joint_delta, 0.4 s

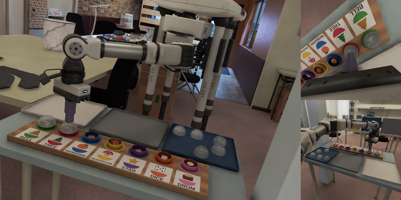R joints -28 97 95 70 -98 -88 -36, 863 -78 69, 0 0 -100, -10 -99 0, 0. Torso joints 511. Base. Camera 1405 417 411, -87 -38 -32, -45 88 17

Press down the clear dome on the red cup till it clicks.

R470518497542485498499540 T501 B500500500
